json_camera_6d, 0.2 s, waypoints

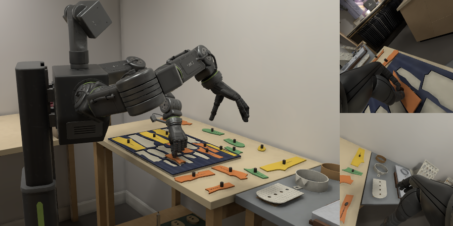R 176 14 1230, 0 97 24, 100 0 1, 81, tips 13 -10 103, 18 89 104, 3 90 105, -11 90 102, -24 88 86. L 19 166 1611, -2 97 24, -32 -23 92, 4, tips 13 -26 104, 13 -48 105, 6 -36 60, -8 -34 54, -18 -33 49. Base. Camera 1432, 0 -97 -24
{"right": {"position": [0.176, 0.014, 1.230], "rotation": [-0.007, -0.244, 0.970, 1.000, -0.002, 0.007], "gripper": 0.081, "thumb": [0.013, -0.010, 0.103], "index": [0.018, 0.089, 0.104], "middle": [0.003, 0.090, 0.105], "ring": [-0.011, 0.090, 0.102], "little": [-0.024, 0.088, 0.086]}, "left": {"position": [0.019, 0.166, 1.611], "rotation": [-0.948, 0.054, -0.313, -0.316, -0.232, 0.920], "gripper": 0.004, "thumb": [0.013, -0.026, 0.104], "index": [0.013, -0.048, 0.105], "middle": [0.006, -0.036, 0.060], "ring": [-0.008, -0.034, 0.054], "little": [-0.018, -0.033, 0.049]}, "base": [0.000, 0.000, 0.000]}

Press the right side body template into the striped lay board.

{"right": {"position": [0.176, 0.014, 1.229], "rotation": [-0.007, -0.244, 0.970, 1.000, -0.002, 0.007], "gripper": 0.081, "thumb": [0.013, -0.010, 0.103], "index": [0.018, 0.089, 0.104], "middle": [0.003, 0.090, 0.105], "ring": [-0.011, 0.090, 0.102], "little": [-0.024, 0.088, 0.086]}, "left": {"position": [0.019, 0.171, 1.612], "rotation": [-0.946, 0.056, -0.319, -0.323, -0.231, 0.918], "gripper": 0.001, "thumb": [0.013, -0.027, 0.104], "index": [0.013, -0.045, 0.104], "middle": [0.006, -0.036, 0.060], "ring": [-0.008, -0.034, 0.055], "little": [-0.018, -0.033, 0.049]}, "base": [0.000, 0.000, 0.000]}
